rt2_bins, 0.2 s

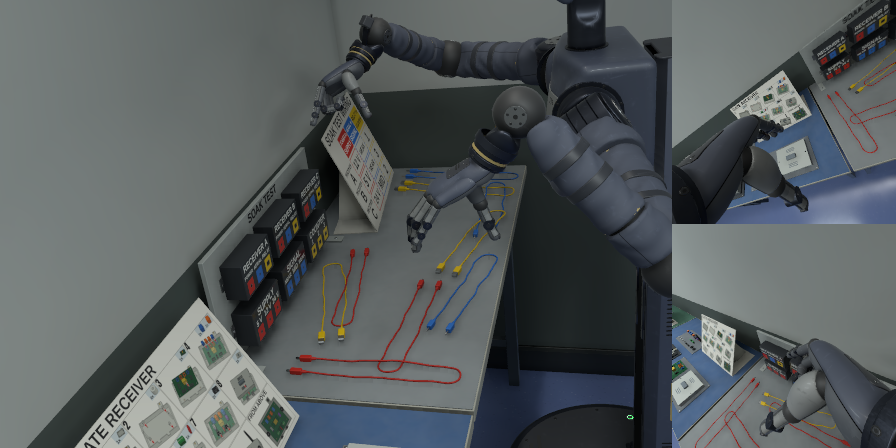R 557 -44 440, -10 66 -74, 99 15 0, 72, tips 15 -12 123, 15 106 124, 6 43 74, -10 40 66, -22 39 60. L 315 462 394, 0 0 -100, -100 0 0, 96, tips 15 12 123, 21 -106 124, 4 -106 125, -13 -107 122, -28 -104 102. Base. Camera 274 1544 953, 18 -88 -43, -98 -13 -15

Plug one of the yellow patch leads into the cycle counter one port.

0 132 136 109 128 128 128 118 128 142 129 128 120 129 128 128 128 128 128 128 128 128 128 128 128 128 128 128 128 0 128 128 128 128 128 128 128 128 128 128 128 128 128 128 128 128 128 128
